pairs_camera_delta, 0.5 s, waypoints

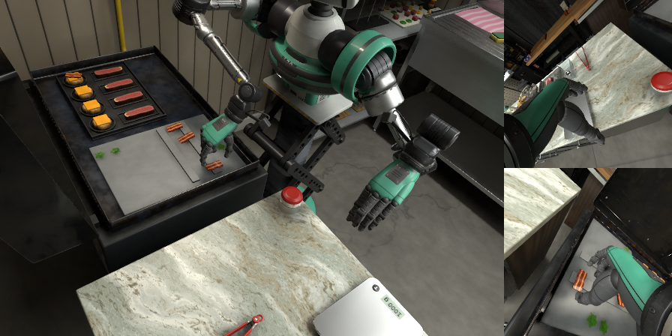R -108 -28 1107, -14 68 72, -83 32 -46, 42, tips 15 8 124, 15 86 126, 6 44 74, -10 40 66, -22 39 60. L 269 90 873, -14 68 72, 76 -40 52, 96, tips 15 12 123, 21 -106 124, 4 -106 125, -13 -107 122, -28 -104 102. Base. Camera 848, 14 -68 -72

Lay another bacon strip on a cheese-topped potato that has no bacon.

R: position x=-5 y=+14 z=+15 grip=-2 thumb thumb_x=+0 thumb_y=+2 thumb_z=+0 index index_x=+0 index_y=-2 index_z=+0 middle middle_x=+0 middle_y=+0 middle_z=+0 ring ring_x=+0 ring_y=+0 ring_z=+0 little little_x=+0 little_y=+0 little_z=+0 | L: position x=+0 y=+0 z=+0 | base forward=+0 left=+0 turn_left=+0.0
